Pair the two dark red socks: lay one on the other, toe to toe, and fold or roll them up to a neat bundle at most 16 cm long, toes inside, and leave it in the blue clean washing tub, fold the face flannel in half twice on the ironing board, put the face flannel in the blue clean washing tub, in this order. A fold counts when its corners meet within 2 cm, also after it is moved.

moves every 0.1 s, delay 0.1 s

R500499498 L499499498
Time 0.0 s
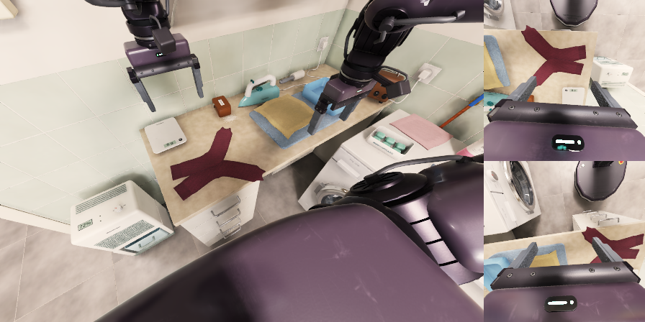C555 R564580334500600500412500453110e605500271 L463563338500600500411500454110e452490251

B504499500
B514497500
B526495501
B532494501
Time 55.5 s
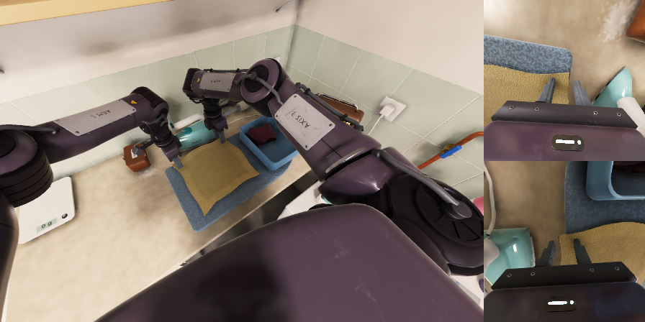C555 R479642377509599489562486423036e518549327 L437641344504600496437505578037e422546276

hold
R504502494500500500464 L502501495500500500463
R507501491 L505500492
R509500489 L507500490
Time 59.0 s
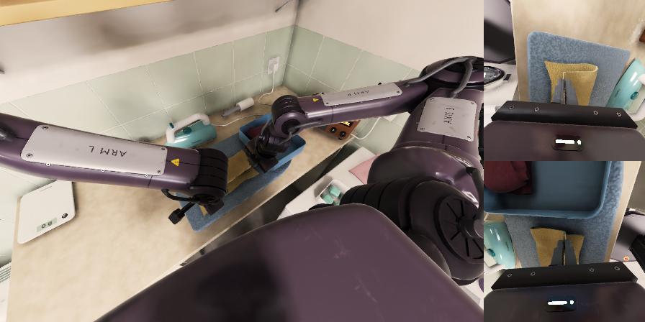C555 R515634335478593528559536428002e602546315 L474634300478593528441464572003e430528276

R504506494502500501500 L504507494
L500502497501500500500
R499500499
hold
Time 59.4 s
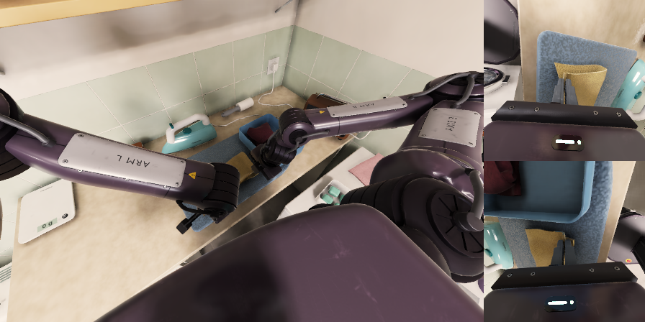C555 R516637333476593529559538429002e603548313 L475637298477593530441462572003e432530277

hold
hold
hold
R499499500
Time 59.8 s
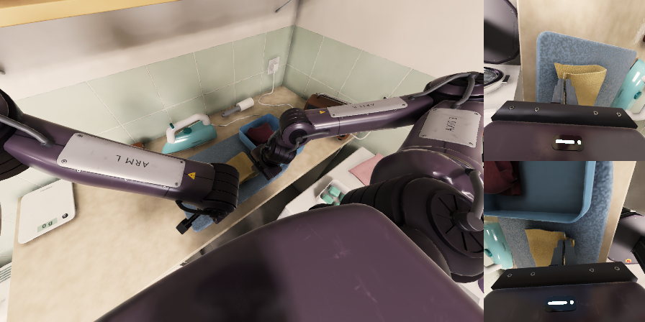C555 R517637333476593529559538429002e604548313 L475636298477593530441462572003e432530277

R498498501 L500500499
R498498501 L500500500
R499499500
hold
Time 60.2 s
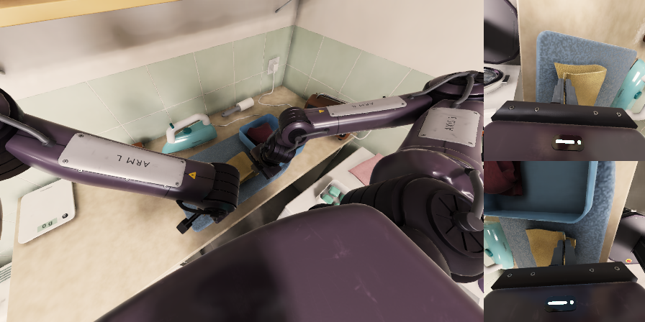C555 R516636334476593529559538429002e603548314 L476637299477593529441462572003e433530277

hold
R499498498500500500523 L499498498500500500523
R499497498 L499497498
R499496499 L499496499
R500496499 L500496499
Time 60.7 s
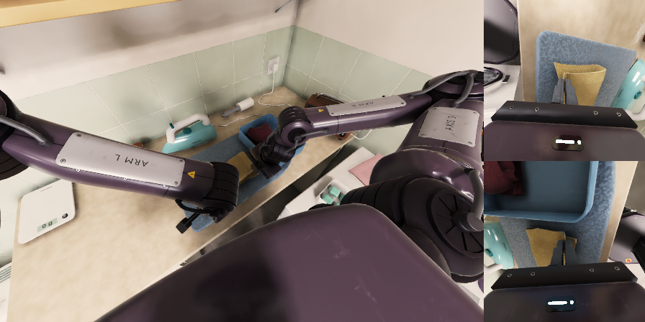C555 R516636334476593529559537428017e603547314 L475636299477593529441463572003e432529277

R500496499 L500496499e503495499
R500494498 L500495498e505488497
R499487498 L499488498e505482494
R496481497500501500500 L497482499500501500500e496482492
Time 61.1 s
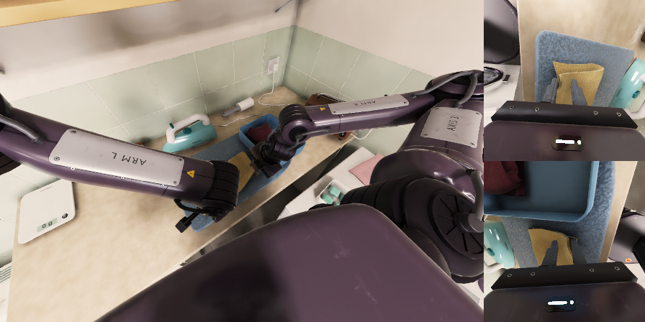C555 R516634334476593529559537429025e604547313 L475634299477593529441463572026e433526276

R481481487498507500500 L486481500500507497500
R465484477496513499500 L474485500499514494500e445494475
R452491471494517499500 L465492500499519492500
R447497468493520499500 L462498499499521491500
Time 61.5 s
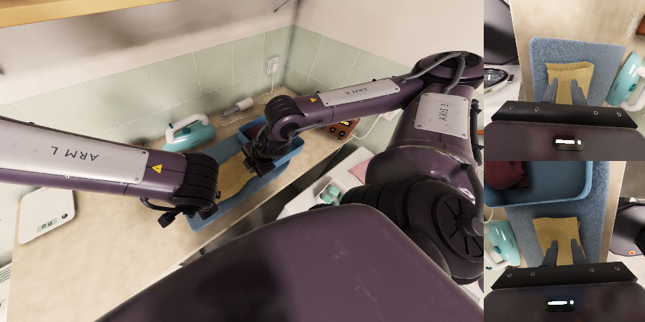C555 R507627329479594528551535422025e589541323 L469627299484594531448465578026e419520269

R447500465493521500500e412485522 L463499498498522491500
R448500464493521502500e415477506 L464499498497523492500
R449499465494521503500e420474493 L464499498496523493500
R448499465494521502500e427487488 L463499497495523493500
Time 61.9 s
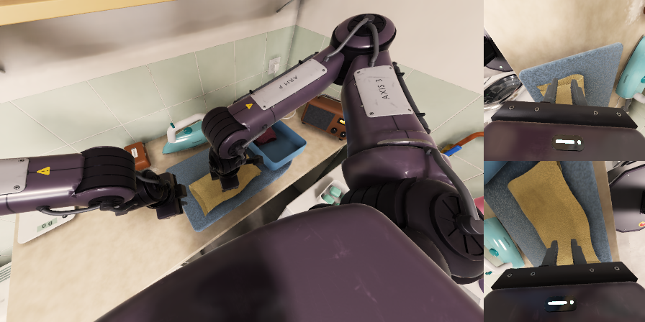C555 R486626315487596523524526406025e553532332 L454626299507595529473474593026e395523246

R447500465493521503500e437502486 L462499498495524493500e479514464
R446500466493521504500e443499481 L462499499495524493500e485518475
R448500468494520504500e449499477 L463500498494522494500e491515488
R453499471496518504500e457506479 L466500497494520495500e496511499
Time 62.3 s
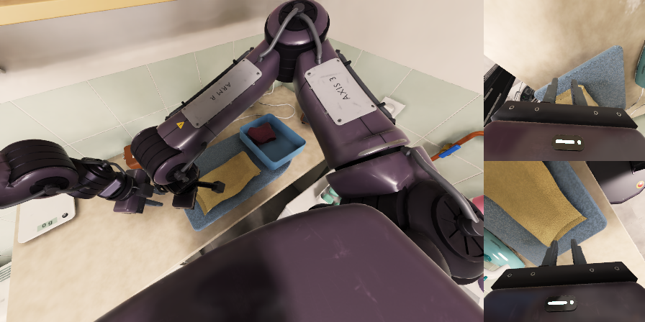C555 R461626300490598518491517402025e523528326 L437626299526595515505483598026e384529230

R465499477497514504500e470509484 L475499497495516497500e500506506
R479499485497509503500e483505490 L485498498497511499500
R491499493499505502500e492504496 L494499499498505500500
Re497503499 L500499500
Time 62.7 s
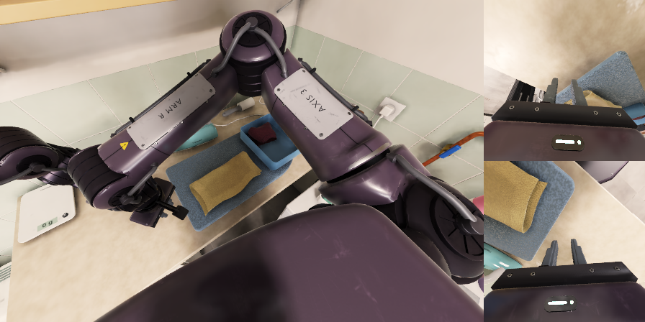C555 R445626290489598515469511405025e509530318 L425626298534594501528489595026e384531230

hold
R501499499
hold
hold
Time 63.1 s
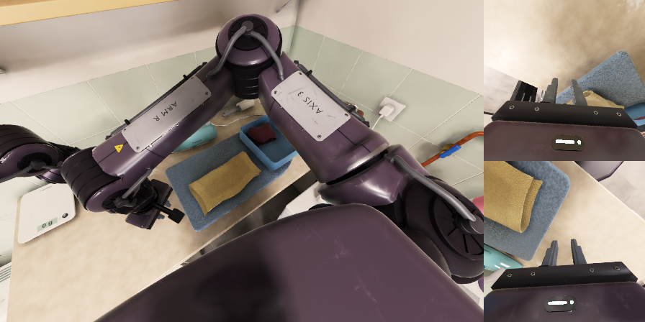C555 R444626289489598515468511406025e508530318 L424626298534594500529490595026e383531230

R502500501 L502499500
R503500501 L503499500
R503499500 L503499500500501500500
hold
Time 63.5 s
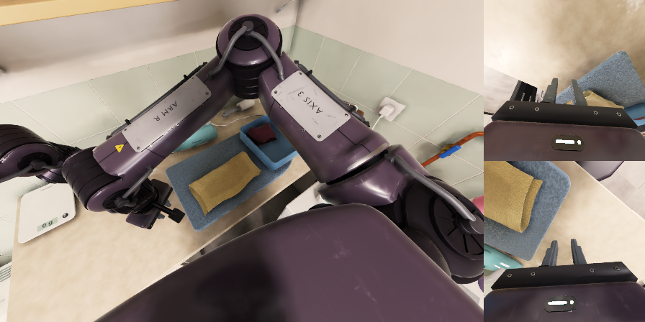C555 R444626290489598515468511406025e508531318 L424626298534594500529490595026e383531230

hold
hold
B500501497
B498503488
B495507475
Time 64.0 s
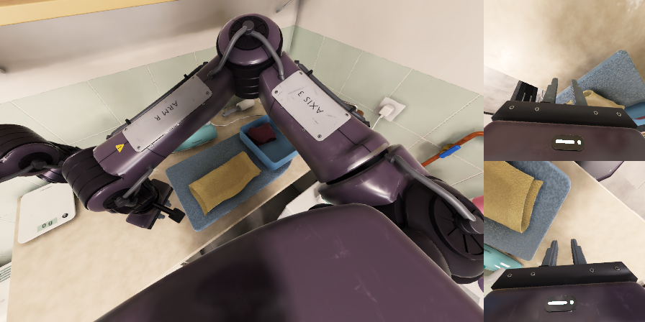C555 R444626290489598515468511406025e508530318 L424626298534594499530490595026e383531231

B493512461
B492516450
B491519441
R501500500 B490521434
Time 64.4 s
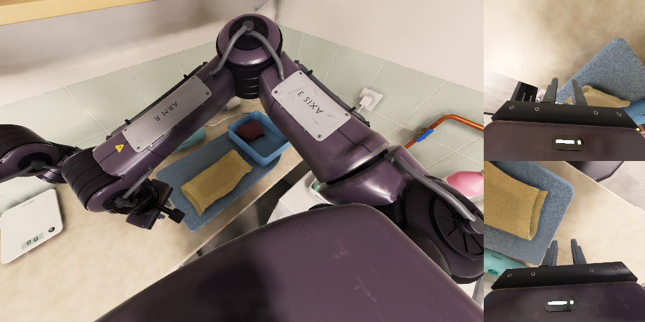C555 R444626289489598515468511406025e508530318 L424626298534594499530490595026e383531230

L501500500 B489522429
B489522428
B489522430
B490520434
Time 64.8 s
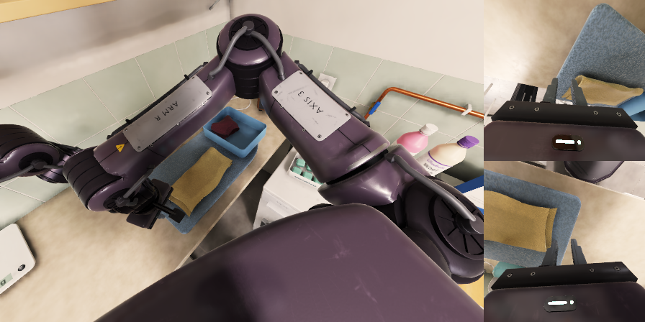C555 R444626290489598515468511406025e510531317 L424626298534594499530490595026e383531233

B491518440
B492515450
B493512461
B496508474
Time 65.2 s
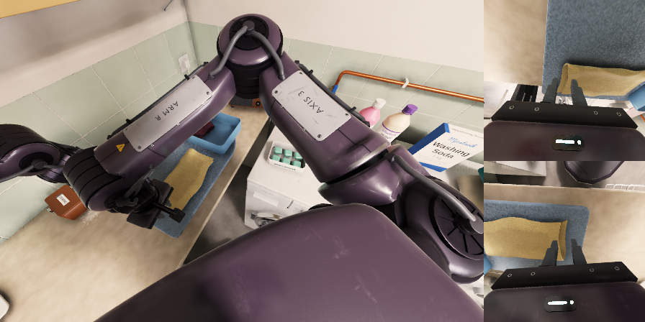C555 R444626290489598515468511406025e508531318 L424626298534594499530490595026e384531231

B498504488
hold
hold
hold
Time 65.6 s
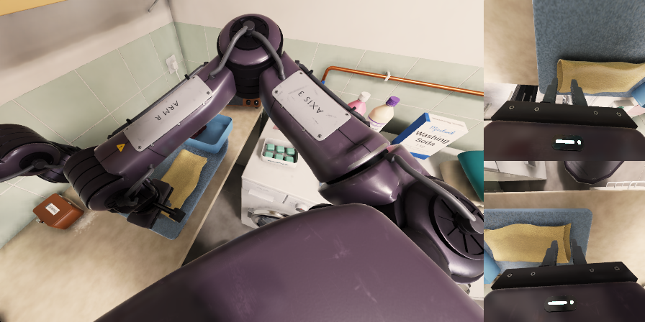C555 R444626290489598515468511406025e508531318 L424626298534594499530490595026e384531231

hold
R501511499500500500511 L501511498500500500511
R501523500 L501523498
R501529501 L500529499e497520507
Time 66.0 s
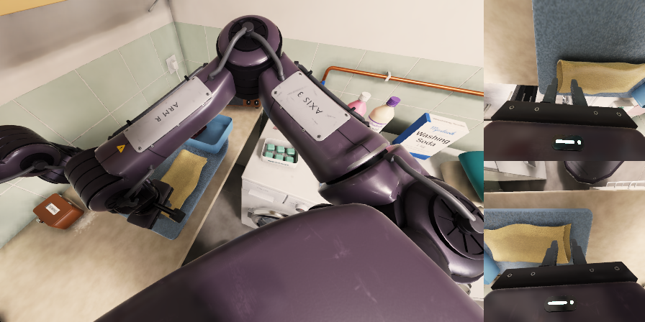C555 R444628290489598515468511406025e507532318 L424628298534594499530490595026e383532231

R501528501 L500528500e497521506
R502520500 L501520499
R502511499 L502511499
R502504499
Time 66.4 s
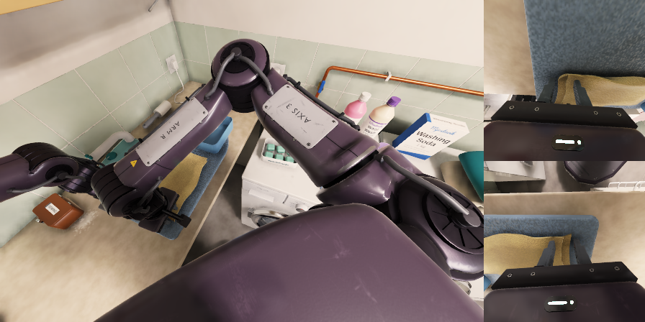C555 R444640290489598515468511406036e506538318 L424639298535594499530490595037e383539233

hold
L502505498
L502504498499500500500
R502501500499500500463 L502504498499500500464
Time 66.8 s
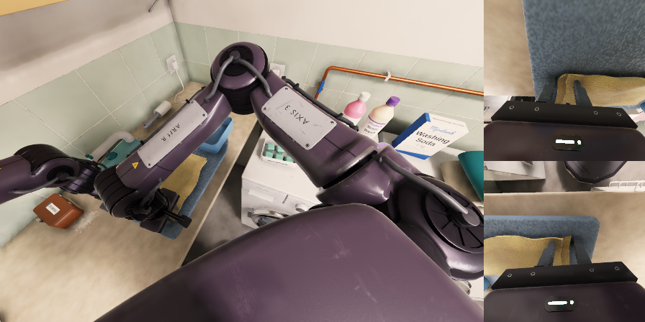C555 R444641290489598515468511406036e505539318 L424640299534594501529489595037e382539234

R502501502 L503504501
R504501506500500500500 L505503505
R505501509 L506503508
R505501509 L505504507
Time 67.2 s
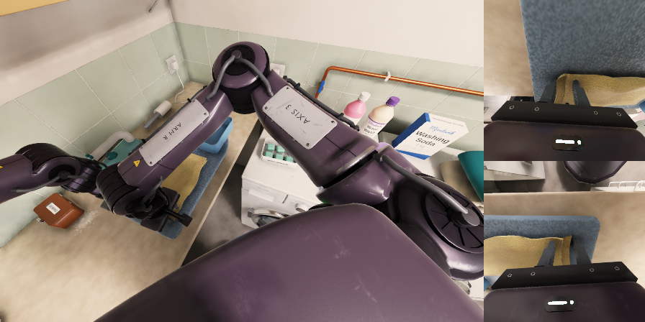C555 R445640292488598516468511406023e507539320 L425640301534594501529488595019e383540236

R504501507 L504505502
hold
hold
hold
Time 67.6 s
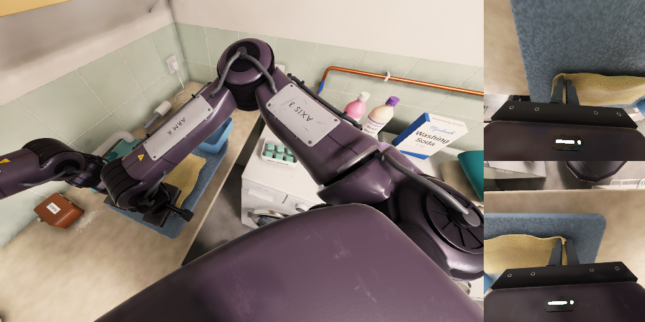C555 R444640295487598516468511406004e508538321 L425639303535594500529489595006e383540238

hold
hold
R505494503499500499500 L502495502
R505483506498500500500e509489504 L503484505
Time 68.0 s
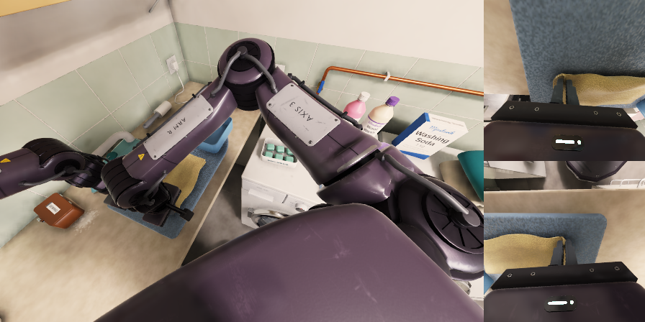C555 R444639295487598515468510406004e508538321 L425639303535594500529489595005e384540238

R506480507498500500500e511485504 L503483506
R507481504498500499500e510489504 L503483506
R505488501 L501488502
hold
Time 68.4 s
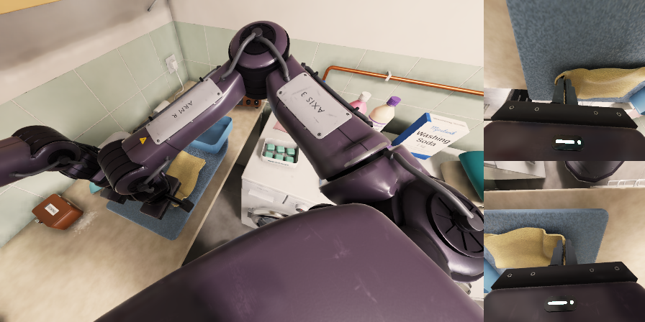C555 R446632296487598512468508406004e512533322 L427632304535594499529490595003e384536237

hold
hold
hold
hold
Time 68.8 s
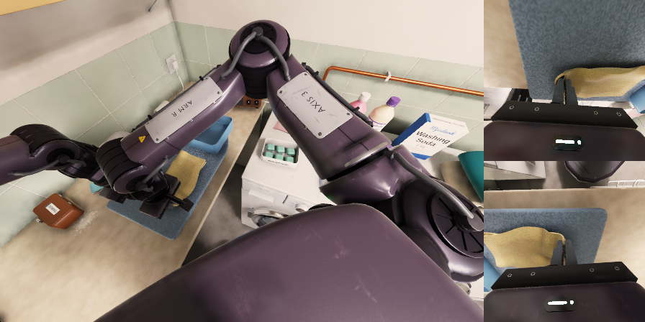C555 R446632297487598512468508406004e513533322 L427632304535594499529490595003e385536237

R507491506498499500500 L502490508
R509483515496499501500 L504482517500500502500
R512477524493499502500 L506475527
R514474531491499502500 L508472535499500502500
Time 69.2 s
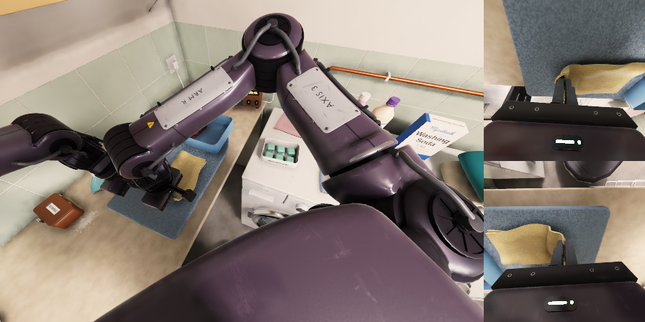C555 R448625303485599507469502405004e522531327 L429626311534594499530490595003e388534243

R515475536490499502500 L510474540
R516479538489499502500 L511478542
R516487539489499502500e532500508 L510485543500500502500
R516495539489499502500 L510493543
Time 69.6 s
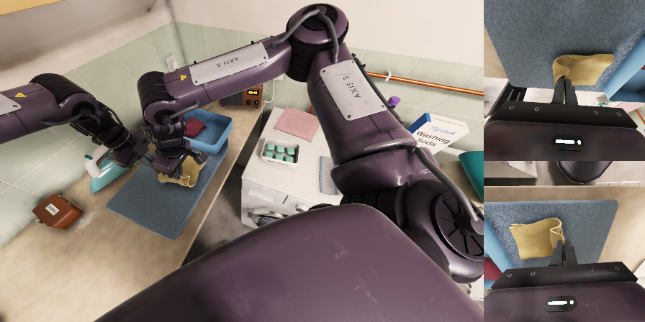C555 R452617317480598493470488405003e535530330 L433617327534594497530492595003e396531253

R515504536490499502500 L509503541
R514514531491499502500 L508513536500499501500
R512521524492500501500 L505520528
R510526518494500500500 L503523521501500502500
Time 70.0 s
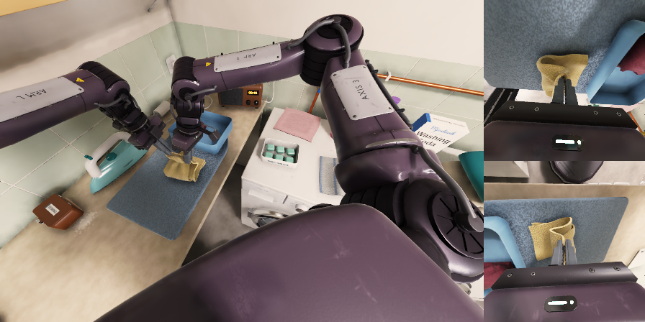C555 R456621333476595480472474408003e544534332 L437621343534594496530494595003e412534269

R508526512496499500500 L500523516
R507524509496499500500 L499522512
R506521507496500500500 L499519509
R506518504 L499515508
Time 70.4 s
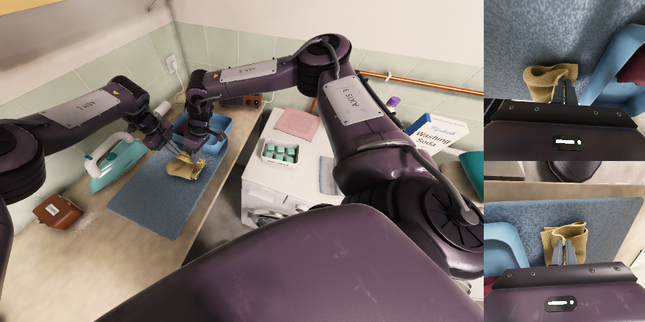C555 R458633340474593474473467409003e545542334 L440633351533594496530494595003e425545277

R505511501 L498507504
hold
hold
hold
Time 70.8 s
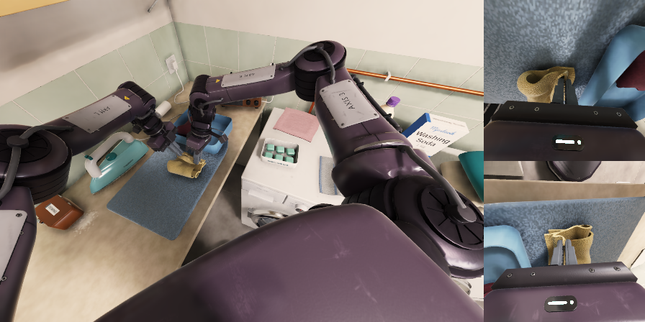C555 R459635341473593474473467410003e544544334 L440635352533594496530493595003e427547279

R502492492501500498500e496490498 L494491492499500502500
R500481485504500497500e499485498 L493481483497500502500
R498475476506500496500e496484497 L491474472497500502500
R495473468507500496500 L489471465497500502500
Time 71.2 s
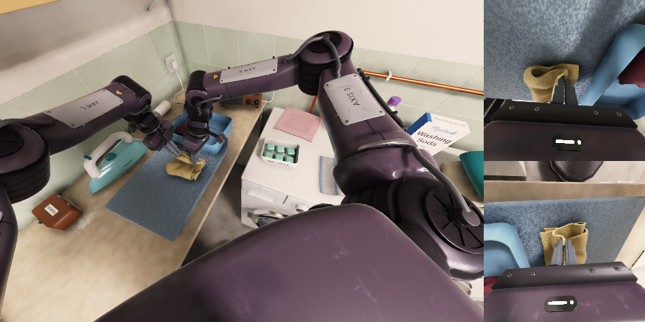C555 R458629337475594478472471408003e545540333 L439630347532594493530496595003e424543276

R493475463508500495500 L487473461498500502500e471472478
R492479462508500495500 L486478459498500501500
R491483462507501496500 L485482458
R491486463507501496500 L485485460499500501500
